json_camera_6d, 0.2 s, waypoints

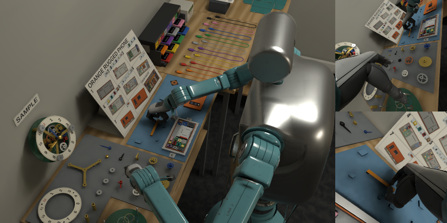R -48 50 1655, 1 68 73, -93 -26 24, 0, tips 18 35 106, 19 56 108, 7 44 67. L -100 260 1264, 1 68 73, 50 63 -59, 96, tips 15 12 123, 21 -106 124, 4 -106 125. Base. Camera 1253, -1 -68 -73
{"right": {"position": [-0.048, 0.050, 1.655], "rotation": [-0.355, 0.687, -0.633, -0.935, -0.258, 0.245], "gripper": 0.000, "thumb": [0.018, 0.035, 0.106], "index": [0.019, 0.056, 0.108], "middle": [0.007, 0.044, 0.067]}, "left": {"position": [-0.100, 0.260, 1.264], "rotation": [0.865, -0.374, 0.333, 0.501, 0.629, -0.594], "gripper": 0.096, "thumb": [0.015, 0.012, 0.123], "index": [0.021, -0.106, 0.124], "middle": [0.004, -0.106, 0.125]}, "base": [0.000, 0.000, 0.000]}

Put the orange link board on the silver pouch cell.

{"right": {"position": [-0.030, 0.045, 1.643], "rotation": [-0.356, 0.687, -0.633, -0.935, -0.257, 0.246], "gripper": 0.000, "thumb": [0.018, 0.038, 0.105], "index": [0.019, 0.054, 0.107], "middle": [0.007, 0.044, 0.067]}, "left": {"position": [-0.100, 0.260, 1.264], "rotation": [0.865, -0.374, 0.333, 0.501, 0.629, -0.594], "gripper": 0.096, "thumb": [0.015, 0.012, 0.123], "index": [0.021, -0.106, 0.124], "middle": [0.004, -0.106, 0.125]}, "base": [0.000, 0.000, 0.000]}
